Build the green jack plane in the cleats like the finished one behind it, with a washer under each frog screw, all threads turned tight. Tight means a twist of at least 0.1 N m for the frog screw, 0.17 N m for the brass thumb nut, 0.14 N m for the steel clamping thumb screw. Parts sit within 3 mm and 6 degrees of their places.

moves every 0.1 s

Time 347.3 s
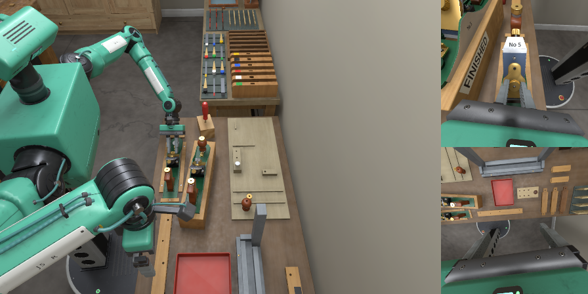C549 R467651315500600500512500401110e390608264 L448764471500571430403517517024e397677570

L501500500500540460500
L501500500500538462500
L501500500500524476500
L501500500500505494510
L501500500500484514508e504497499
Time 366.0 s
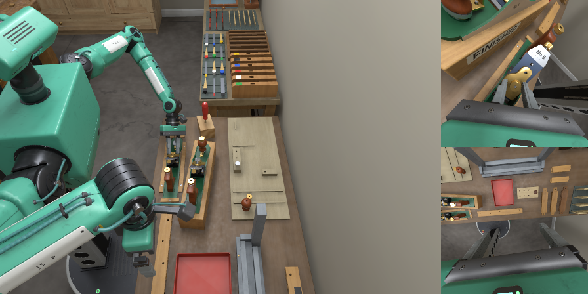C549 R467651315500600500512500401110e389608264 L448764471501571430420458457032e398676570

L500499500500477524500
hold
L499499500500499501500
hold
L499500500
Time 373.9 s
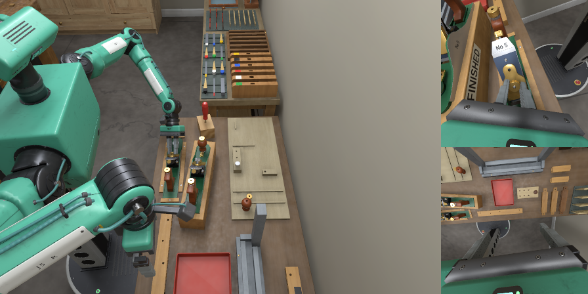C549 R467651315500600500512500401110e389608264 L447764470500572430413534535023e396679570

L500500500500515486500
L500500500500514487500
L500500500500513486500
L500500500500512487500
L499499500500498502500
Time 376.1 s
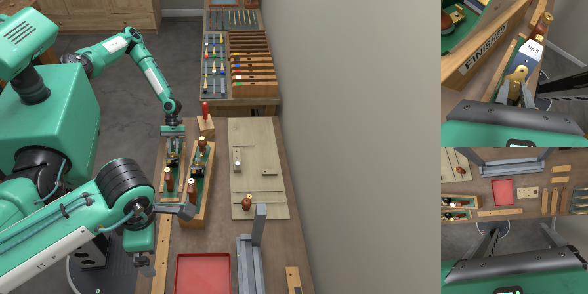C549 R467651315500600500512500401110e389608264 L448764470500571430405478478024e397678570

hold
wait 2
L499499500500506494500
L499499500500511489500
L499499500500513487500
L499499500500513488500
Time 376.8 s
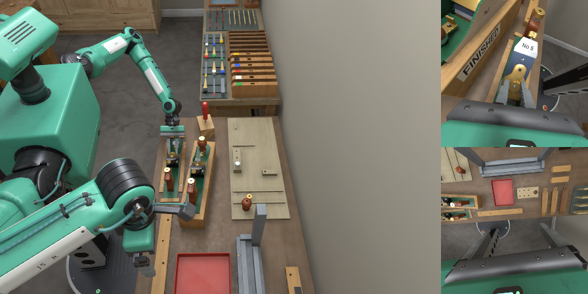C549 R467651315500600500512500401110e389608264 L448764470500571430401490490023e396678570

L499499500500509492500
hold
L499499500500501499500
hold
L499499500500500499510
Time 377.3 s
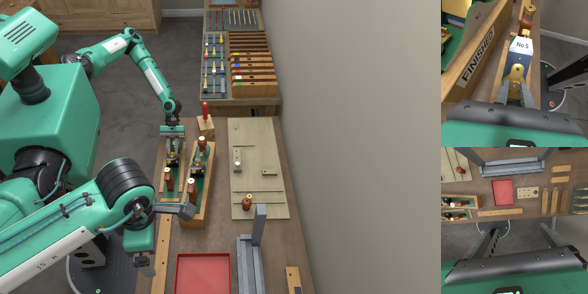C549 R467651315500600500512500401110e389608264 L448764470500571430400497497023e396678570

L499499500500500499509
hold
hold
L499498502
L499490509
L501481516500500501500
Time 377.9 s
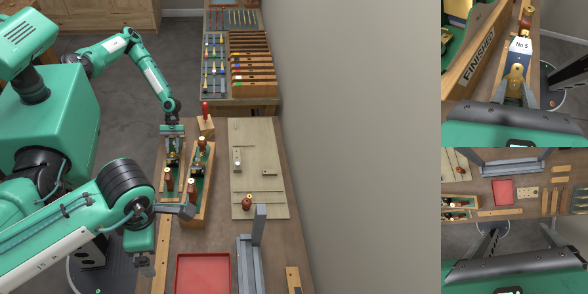C549 R467651315500600500512500401110e389608264 L447763472500571430400498497032e394677571

L509470517503495504500
L518462512506490507500e499479504
L529458501508484511500
L536459491510480514503
L539459487511479515500
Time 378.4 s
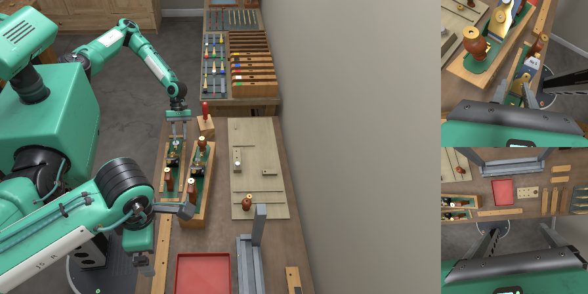C549 R467651315500600500512500401110e389608264 L459744475503579439405484474035e397668572

L540458487512478515500
L539458487512478515500e549482483
L539460487512477515500e551478479
L541471486512475515500e554480472
L545485485513473513500
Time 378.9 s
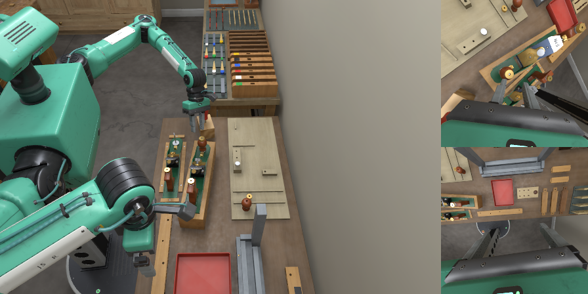C549 R467651315500600500512500401110e389608264 L482723468501591459432470433035e423659561

L545509485513472510500
L543529486512472507500
L541540487512473505500
L540543488512473504500e540511457
L539543488512473504500e537512454
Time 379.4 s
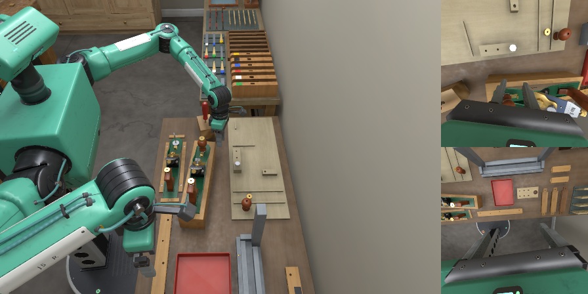C549 R467651315500600500512500401110e389608263 L506737460502598483479483404035e448660540

L538542488511473503500e534515451
L533539490510476503500e528517453
L526533492509481503500
L516525496505488501500
L505518499502495500500
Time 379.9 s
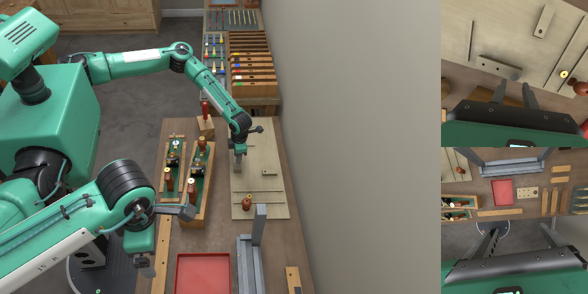C549 R467651314500600500512500401110e389608263 L523755455499600500518500402035e462668517

L500509502
hold
hold
hold
hold
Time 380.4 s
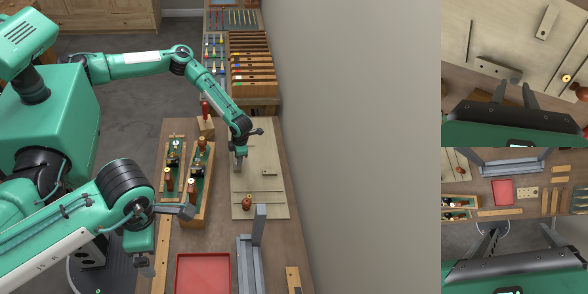C549 R467651314500600500512500401110e389608263 L523758455499600500519501402035e462669516

hold
hold
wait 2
L497508501
L497516501499499499500
L497515501
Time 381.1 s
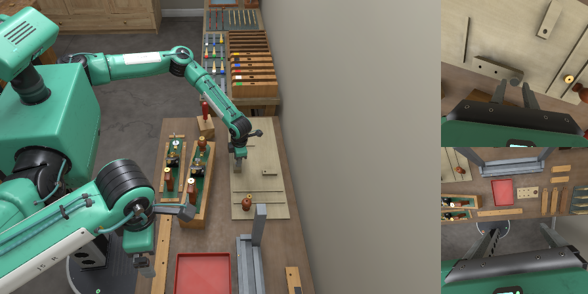C549 R467651314500600500512500401110e389608263 L522761455500600500519500402035e462672516

L498508501
L499503501
hold
hold
L499499501500500500480
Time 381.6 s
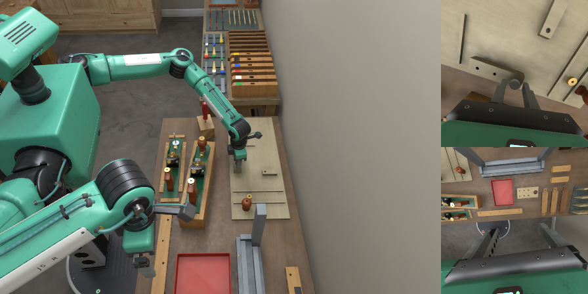C549 R467651314500600500512500401110e389608263 L522764455500600500520500402035e461673516

hold
hold
hold
L499497500
L498487501500500500493
L495475502499497500504e499484508
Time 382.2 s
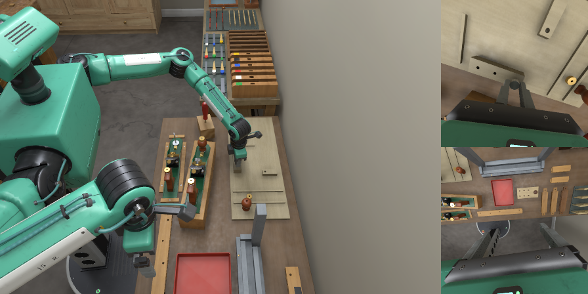C549 R467651314500600500512500401110e389608263 L522762455500600500520500402022e461672517

L483464505496487502500e493480521
L470457508492477505500e484480535
L464455510490472506500
L462454510489470506500
L462454509489469506500
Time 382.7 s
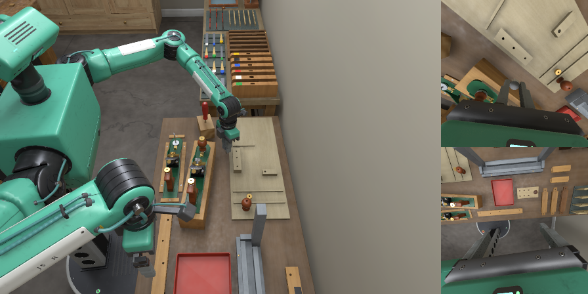C549 R467651315500600500512500401110e389608263 L508740459496599485557490418022e452661535

L462454509489469506500e466484541
L462454510489469506500e464483538
L462457510489469507500e461486535
L458470511488468510500
L453488512487467513500
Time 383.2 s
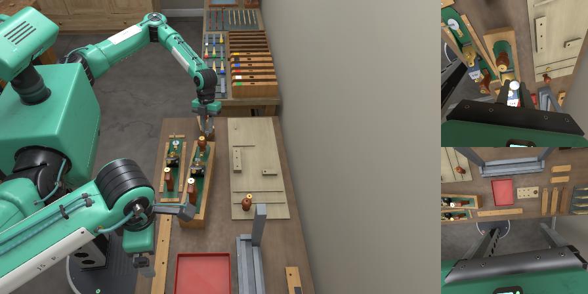C549 R467651315500600501512500401110e389608263 L487718463500593464593487467022e431654556

L453511512487469516500
L456529511488471518500
L458537510488472520500
L459538510489473519500e461515516
L458538510489474519500e460511515
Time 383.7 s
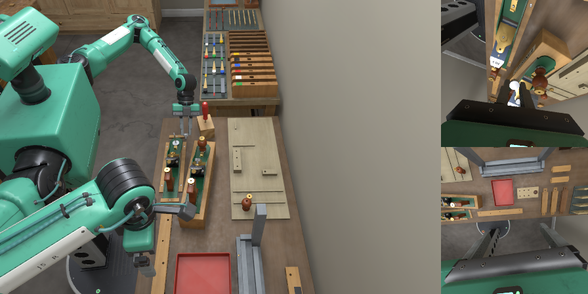C549 R467651315500600500512500401110e389608264 L464733469497582443596519521022e407663569

L460536510489474518500
L464533509490477516500
L472527506492482513500
L484519500496489508500
L494512495499496503500
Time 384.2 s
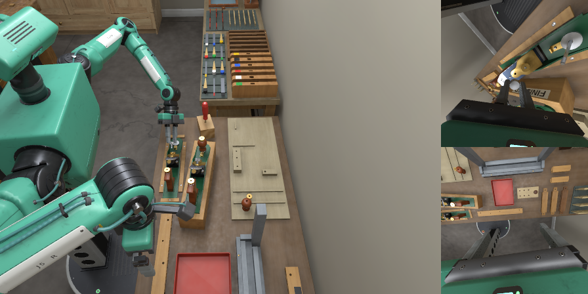C549 R467651315500600500512500401110e389608264 L448749473501571429574547548022e392668573

L498505495
L499501498
hold
hold
hold
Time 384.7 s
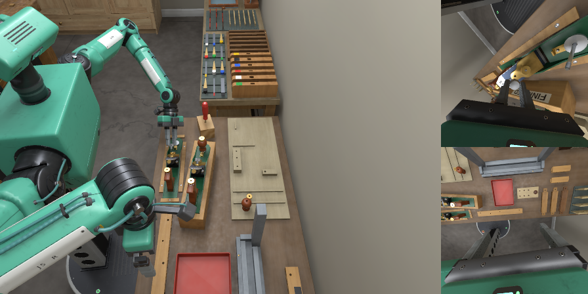C549 R467651315500600500512500401110e389608264 L447750472501571430574547548022e393669573

hold
hold
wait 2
L500503497
L500507493499500500500
L500508492
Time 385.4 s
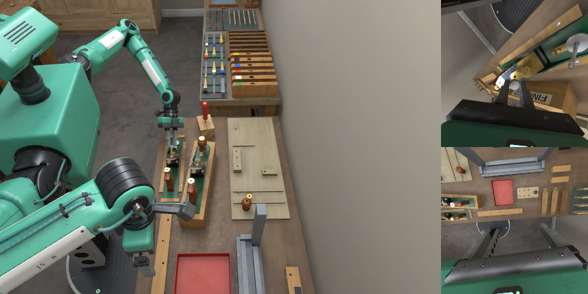C549 R467651315500600500512500401110e389608264 L448752470500571429574548548022e395670572

L500507493
L499504495
hold
hold
hold
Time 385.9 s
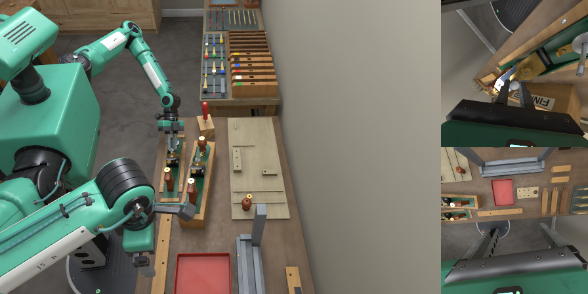C549 R467651315500600500512500401110e389608264 L448754468501570429574548548022e397671571

L499501499
L500502498
hold
hold
hold
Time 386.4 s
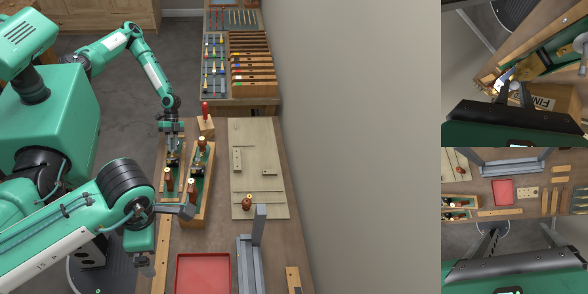C549 R467651315500600500512500401110e389608264 L448755467501570429574548548022e398672571

L499500499
L499501498500502497500
L499501499500516483500
L499500500500531468500
L499500500501538461500e498503500
